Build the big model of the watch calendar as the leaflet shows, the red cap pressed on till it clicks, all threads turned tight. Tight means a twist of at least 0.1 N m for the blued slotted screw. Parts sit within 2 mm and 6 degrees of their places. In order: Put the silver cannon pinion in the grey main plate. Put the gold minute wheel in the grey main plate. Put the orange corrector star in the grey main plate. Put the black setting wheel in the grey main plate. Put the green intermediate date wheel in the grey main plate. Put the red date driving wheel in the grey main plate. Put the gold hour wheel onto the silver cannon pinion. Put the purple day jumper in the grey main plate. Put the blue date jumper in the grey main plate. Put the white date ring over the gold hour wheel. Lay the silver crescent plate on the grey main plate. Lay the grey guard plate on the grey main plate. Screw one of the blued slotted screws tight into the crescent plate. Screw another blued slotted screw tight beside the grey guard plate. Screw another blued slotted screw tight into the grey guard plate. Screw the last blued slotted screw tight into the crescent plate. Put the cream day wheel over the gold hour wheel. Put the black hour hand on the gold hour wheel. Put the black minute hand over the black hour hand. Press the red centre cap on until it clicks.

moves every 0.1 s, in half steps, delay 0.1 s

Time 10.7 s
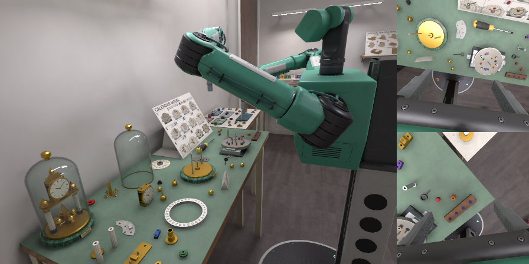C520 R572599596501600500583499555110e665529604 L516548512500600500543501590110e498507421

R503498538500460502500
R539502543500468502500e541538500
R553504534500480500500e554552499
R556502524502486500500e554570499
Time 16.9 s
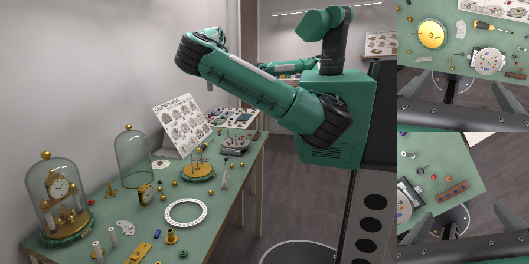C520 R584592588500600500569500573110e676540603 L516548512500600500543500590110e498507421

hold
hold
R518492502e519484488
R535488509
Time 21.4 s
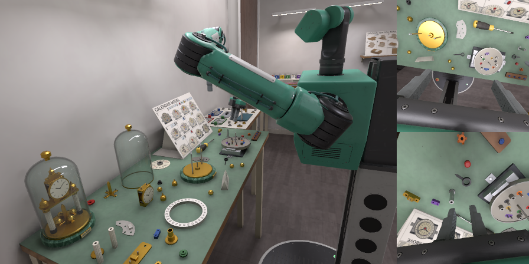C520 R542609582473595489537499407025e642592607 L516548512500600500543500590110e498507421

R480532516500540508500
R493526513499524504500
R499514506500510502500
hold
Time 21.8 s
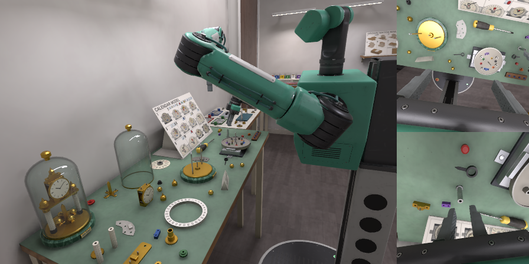C520 R537616586466594497507500400025e642596605 L516548512500600500543500590110e498507421

hold
R500496498502500500500
hold
hold
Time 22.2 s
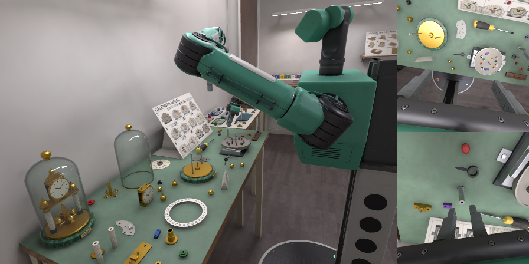C520 R536617586465594498506500400025e642596605 L516548512500600500543500590110e498507421

R499514498 L492488484500500500460
R497530497 L478478464502498500460
R499532498 L460484438502484500460
R501524496 L446496419500470500460
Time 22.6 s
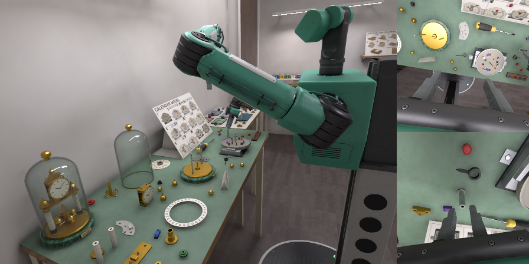C520 R536621586465594498506500400025e642597605 L513545507500600500541500591067e498507418

R501520496 L437504406500464500467e487508412
R500520498 L432510401500462500500e491510403
R500514498 L432514401500460500500e493518403
L434518401500460500500e496524408
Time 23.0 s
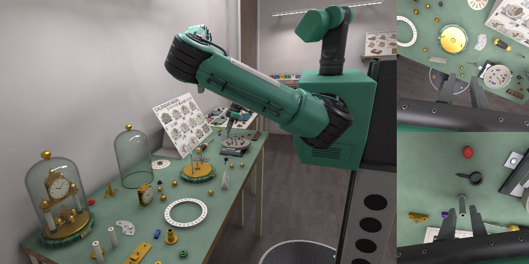C520 R536626586465594498506500400025e644598604 L498547487500600500515500599027e495509398

L434522401498460500500e499526411
R502498499500500500475 L432522401498460500500e503526414
L432524401500460500500e506528417
L433526403500460500500e509532422
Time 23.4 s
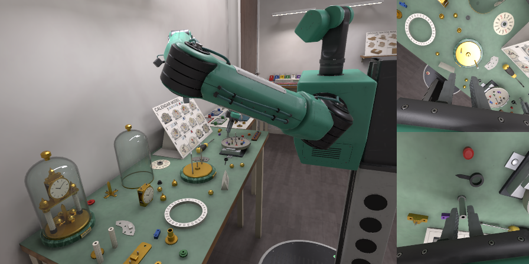C520 R536626586465594498506500400011e644599604 L483552466500600500484500599027e495514377

L433528403500460500500e512532429
L433528403500460500500e514532434
L435530404500460502500e515532438
R500494498 L435530406498460501500e516532444
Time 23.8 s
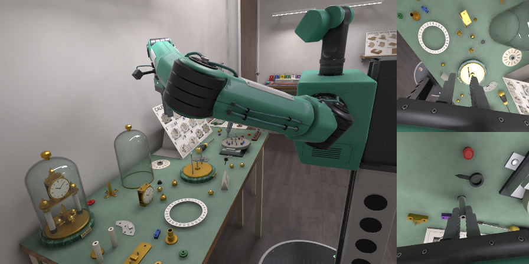C520 R536626586465594498506500400011e644599604 L468558446500600501455500589027e498521360

R500478498 L435532406498460500500e514532450
R501458494500494500500 L435536406500460500500e515532454
R502432482500476500500 L435538406500460502500e517530457
R504414466500458500500 L437538406500460502500e515528465
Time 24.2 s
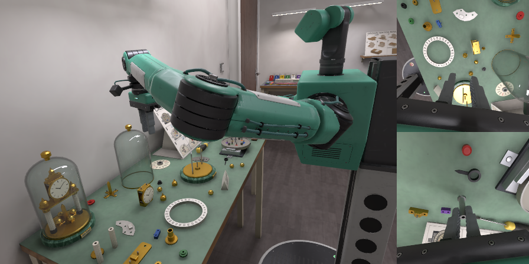C520 R536620585465594497510500400011e643597605 L454566425500600500430500572027e502528348

R506408444500446500500 L436540408500460500500e511526472
R509416422500440500500 L438546408500460500500e508526477
R509428405498438500500 L438548410500460502500
R512440394498438500500e432486502 L440552411498460501500
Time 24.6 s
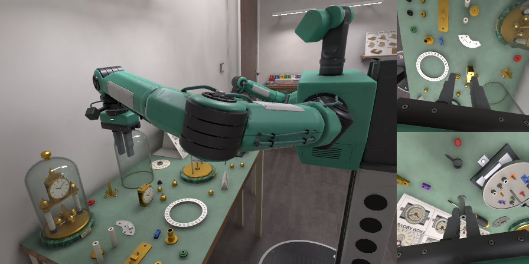C520 R537600569470594481554500416011e631593606 L438577403500600500410500544027e505536339

R514454386498438500500e436466507 L441556415498460500500
R513470388498440500500e435472503 L444562418500460502500
R514496401498446500500 L449570423500460502500
R514522419498454500500 L453578431500460502500
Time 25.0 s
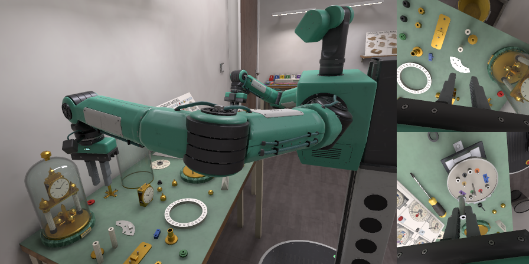C520 R539593548480594472582500443011e621589607 L426589387500600500402500518027e506540338

R508536452498474500500 L462582445500462502500
R504536484 L473582460500468502500
R504522499 L486568480500482502500
R503506503500500502500 L498548493
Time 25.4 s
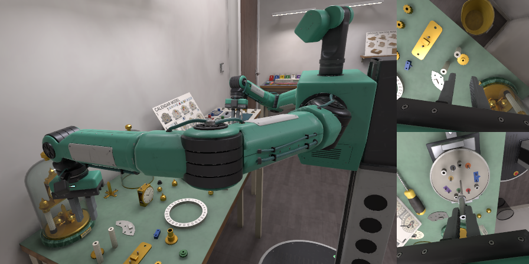C520 R540601539486594468590499457011e616593605 L418608376500600500400500493027e504546338

L500522498
L502504500
L503498503500500500500
Le494490509
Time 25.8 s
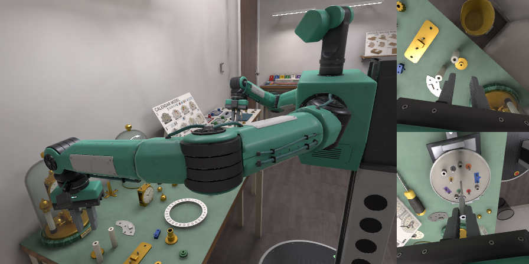C520 R540601540485594468591500458011e616593605 L418613375500600500400500492027e504548338

L502496500
hold
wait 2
R504498501 L504496501
L506494501
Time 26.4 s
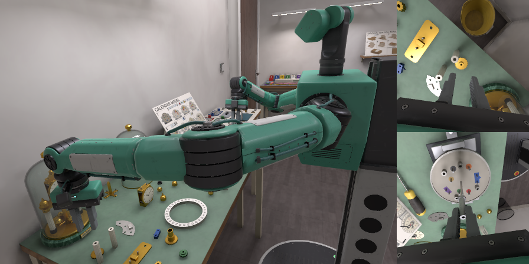C520 R540601540485594468590500457011e616593605 L418612375500600500400500492027e504547338

R503498503
hold
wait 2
R504500499
hold
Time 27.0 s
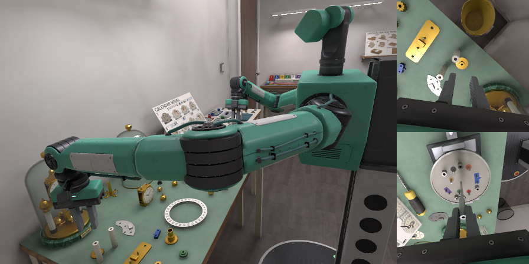C520 R541601540485594468590500457011e617593605 L418612375500600500400500492027e504547338

R504502499
R504506501
R504510501
R504510501
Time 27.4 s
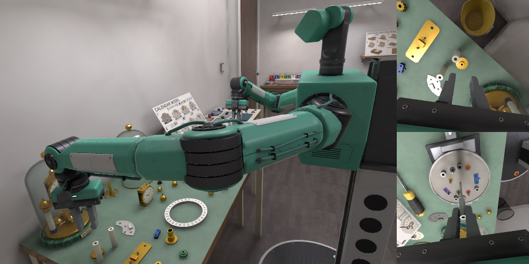C520 R541602540485594468590500457011e617594605 L418612375500600500400500492027e504547338

R502508500
R502508500
R502510500
R504510501
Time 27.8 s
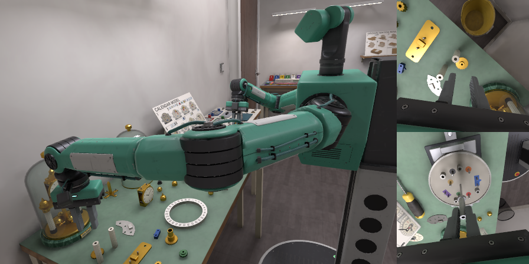C520 R541604540485594468590500457011e618594605 L418612375500600500400500492027e504547338

R504510501
R502510500
R502510500
R502510500
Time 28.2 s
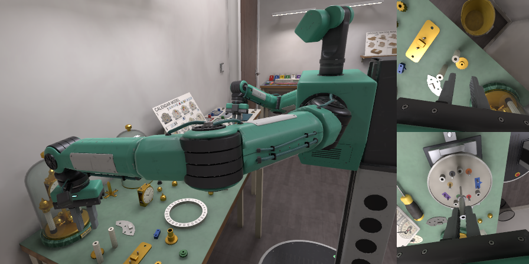C520 R541607540485594468590500457011e620595604 L418612375500600500400500492027e504547338

R502510500
R504510501
R504510501
R502510499
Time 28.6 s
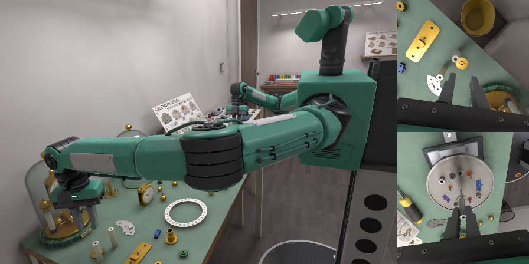C520 R541609540485594468590500457011e621596604 L418612375500600500400500492027e504547338

R502510500
R502510500
R502510500
R504510501
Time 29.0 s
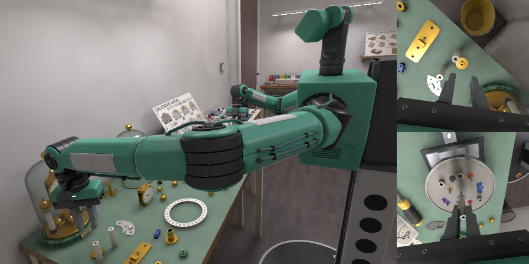C520 R541612540485594468590500457011e622597604 L418612375500600500400500492027e504547338

R504508501
R502508500
R502510500
R502510500
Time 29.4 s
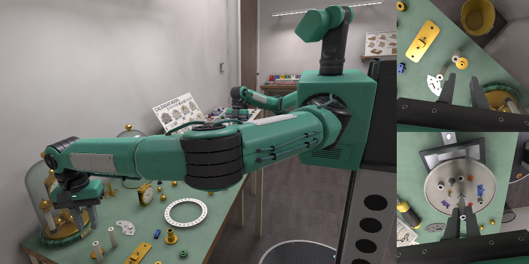C520 R541614540485594468590500457011e623598604 L418612375500600500400500492027e504547338

R502510500
R504510499
R504508499
hold
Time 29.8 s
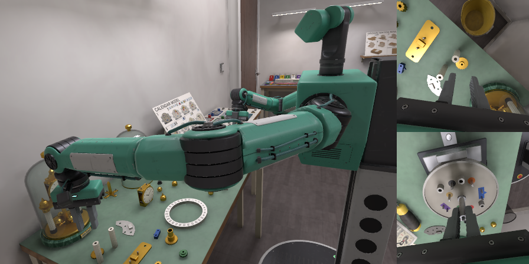C520 R541616540485594468590500457011e624599604 L418612375500600500400500492027e504547338

hold
R502498500
hold
hold
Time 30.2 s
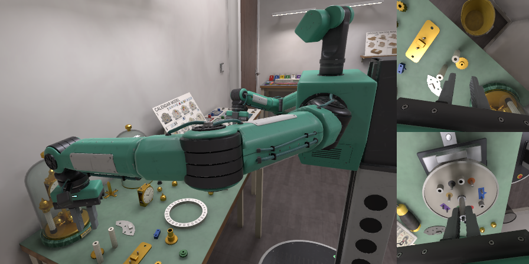C520 R541616540485594468590500457011e623599604 L418612375500600500400500492027e504547338

hold
R504500501500500502510
R502500500500500502506
R502498500500500500500
hold
